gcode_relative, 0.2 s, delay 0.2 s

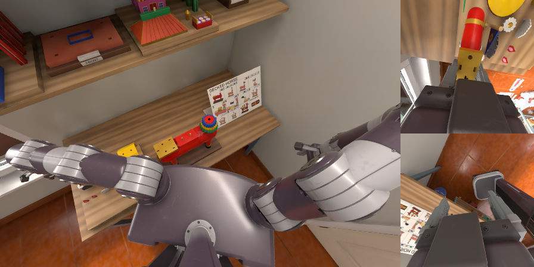R 256 -391 324, 0 -1 -100, -100 3 0, 94. L 71 734 157, 0 1 -100, -76 -65 -1, 43. Base. Camera 3 13 972, 45 8 -89, 17 -99 0

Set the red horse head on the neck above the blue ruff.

T2 G91 G1 X-9.4 Y-7.6 Z42.6 A0.0 B0.0 C0.0 S39.8
